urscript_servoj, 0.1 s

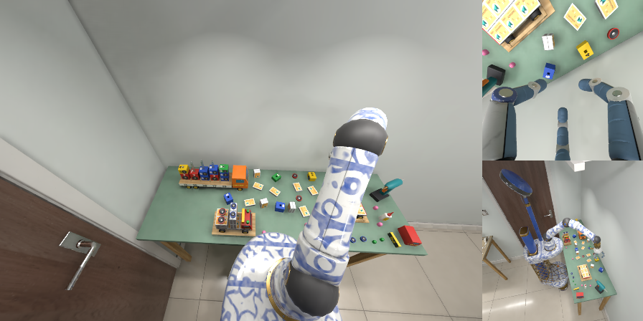R joints 17 43 -23 76 21 53 -71, 577 -304 205, 17 -9 -98, 88 46 11, 58, tips 0 -37 147, 32 19 146, -32 19 147. Torso joints 577. Base. Camera 18 156 799, 66 4 -75, 6 -100 0
servoj([0.2895, 0.7495, -0.4055, 1.3344, 0.3613, 0.9336, -1.2372])
rq_move(151)
set_thumb([0.000, -0.037, 0.147])
set_index([0.032, 0.019, 0.146])
set_middle([-0.032, 0.019, 0.147])
set_torso([0.577])
set_base([0.000, 0.000, 0.0000])

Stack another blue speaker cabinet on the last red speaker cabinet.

servoj([0.3331, 0.9442, -0.4519, 1.1522, 0.3967, 0.9216, -1.0371])
rq_move(150)
set_index([0.033, 0.018, 0.146])
set_base([0.000, 0.000, 0.0002])
